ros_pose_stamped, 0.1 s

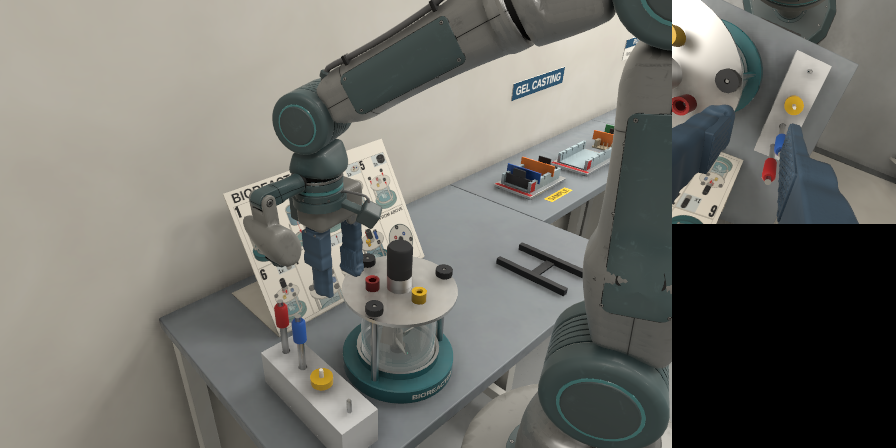R 371 122 259, 0 -1 -100, -8 100 -1, 43. Base. Camera -100 491 698, 67 -56 -49, -66 -75 -4
pose: {position: {x: 0.3705, y: 0.1225, z: 0.2594}, orientation: {x: -0.042, y: 0.999, z: -0.006, w: 0.000}}
gripper: {position: 0.0433}
base: {forward: 0.0000, left: 0.0000, turn_left: 0.000}

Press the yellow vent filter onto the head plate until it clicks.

pose: {position: {x: 0.3706, y: 0.1507, z: 0.2222}, orientation: {x: -0.041, y: 0.999, z: -0.001, w: 0.001}}
base: {forward: 0.0001, left: 0.0002, turn_left: 0.000}
